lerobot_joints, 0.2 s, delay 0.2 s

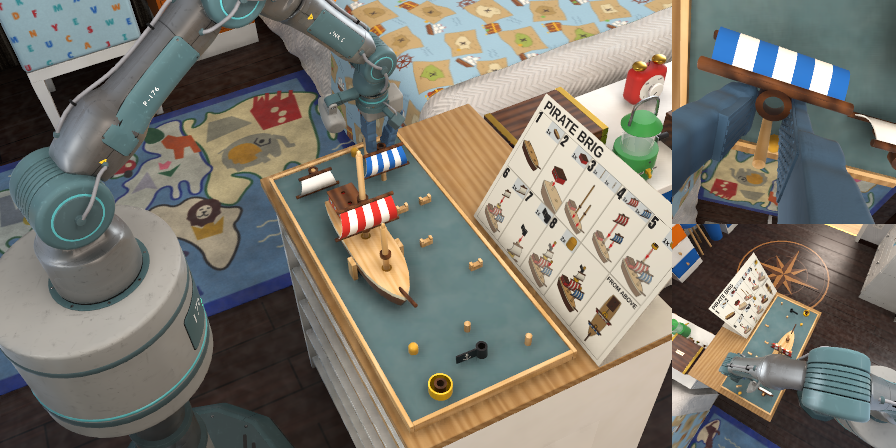R joints -31 53 87 11 38 -83, 559 349 107, -3 12 -99, -96 -27 -1, 20. Torso joints 279. Base. Camera 425 -875 1152, 2 70 -72, 99 -13 -10
{"j1.pos": -30.8, "j2.pos": 53.0, "j3.pos": 87.0, "j4.pos": 10.8, "j5.pos": 38.0, "j6.pos": -83.3, "grip.pos": 22, "t1.pos": 279.1, "forward.pos": 0.0, "left.pos": 0.0, "turn_left.pos": 0.0}

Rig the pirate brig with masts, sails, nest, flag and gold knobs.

{"j1.pos": -28.9, "j2.pos": 45.7, "j3.pos": 89.1, "j4.pos": 9.8, "j5.pos": 43.6, "j6.pos": -83.8, "grip.pos": 0, "t1.pos": 279.1, "forward.pos": -0.1, "left.pos": 0.2, "turn_left.pos": 0.0}
